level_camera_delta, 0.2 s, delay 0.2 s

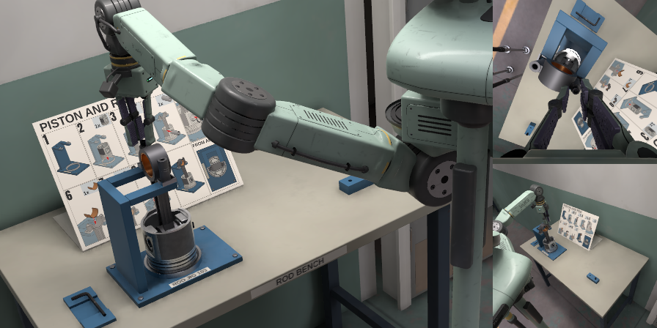R -278 656 1399, 0 100 0, -89 0 46, 20. Base. Camera 1711, -5 47 88, 99 11 0

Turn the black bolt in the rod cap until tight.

R499501501500411500480 B500500500
